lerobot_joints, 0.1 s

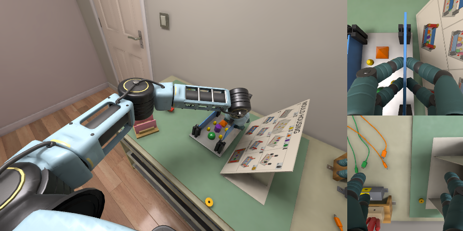R joints -24 119 30 108 116 -84 -46, 431 -340 274, 0 0 -100, 24 97 0, 112, tips 19 -66 131, 19 66 131, -19 66 131, -19 -66 131. L joints 87 11 -96 73 -116 61 -38, 624 -31 146, 50 -16 -85, -31 -95 0, 0, tips 19 7 130, 19 -7 130, -19 -7 131, -19 7 131. Torso joints 703. Base. Head 27 45. Camera 127 35 605, 63 32 -71, 45 -89 0
{"right_j1.pos": -24.5, "right_j2.pos": 118.9, "right_j3.pos": 30.0, "right_j4.pos": 107.8, "right_j5.pos": 115.7, "right_j6.pos": -84.4, "right_j7.pos": -46.1, "right_grip.pos": 100, "right_thumb_x.pos": 18.6, "right_thumb_y.pos": -65.9, "right_thumb_z.pos": 131.1, "right_index_x.pos": 18.6, "right_index_y.pos": 65.7, "right_index_z.pos": 131.2, "right_middle_x.pos": -18.6, "right_middle_y.pos": 65.7, "right_middle_z.pos": 131.2, "right_ring_x.pos": -18.6, "right_ring_y.pos": -65.7, "right_ring_z.pos": 131.2, "left_j1.pos": 86.7, "left_j2.pos": 10.7, "left_j3.pos": -95.7, "left_j4.pos": 72.7, "left_j5.pos": -116.4, "left_j6.pos": 61.4, "left_j7.pos": -37.8, "left_grip.pos": 0, "left_thumb_x.pos": 18.6, "left_thumb_y.pos": 6.6, "left_thumb_z.pos": 129.7, "left_index_x.pos": 18.6, "left_index_y.pos": -6.9, "left_index_z.pos": 130.5, "left_middle_x.pos": -18.6, "left_middle_y.pos": -6.5, "left_middle_z.pos": 131.0, "left_ring_x.pos": -18.6, "left_ring_y.pos": 6.9, "left_ring_z.pos": 130.8, "t1.pos": 702.9, "forward.pos": 0.0, "left.pos": 0.0, "turn_left.pos": 0.0, "pan.pos": 26.7, "tilt.pos": 45.0}

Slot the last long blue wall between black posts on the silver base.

{"right_j1.pos": -24.5, "right_j2.pos": 118.9, "right_j3.pos": 30.0, "right_j4.pos": 107.8, "right_j5.pos": 115.7, "right_j6.pos": -84.4, "right_j7.pos": -46.1, "right_grip.pos": 100, "right_thumb_x.pos": 18.6, "right_thumb_y.pos": -65.8, "right_thumb_z.pos": 131.2, "right_index_x.pos": 18.6, "right_index_y.pos": 65.7, "right_index_z.pos": 131.2, "right_middle_x.pos": -18.6, "right_middle_y.pos": 65.7, "right_middle_z.pos": 131.2, "right_ring_x.pos": -18.6, "right_ring_y.pos": -65.7, "right_ring_z.pos": 131.2, "left_j1.pos": 86.1, "left_j2.pos": 10.6, "left_j3.pos": -96.1, "left_j4.pos": 72.7, "left_j5.pos": -117.3, "left_j6.pos": 61.1, "left_j7.pos": -36.5, "left_grip.pos": 0, "left_thumb_x.pos": 18.6, "left_thumb_y.pos": -14.5, "left_thumb_z.pos": 117.7, "left_index_x.pos": 18.6, "left_index_y.pos": 26.9, "left_index_z.pos": 105.5, "left_middle_x.pos": -18.6, "left_middle_y.pos": 28.3, "left_middle_z.pos": 103.8, "left_ring_x.pos": -18.6, "left_ring_y.pos": -28.1, "left_ring_z.pos": 103.9, "t1.pos": 702.9, "forward.pos": -0.1, "left.pos": 0.2, "turn_left.pos": 0.0, "pan.pos": 26.7, "tilt.pos": 45.0}
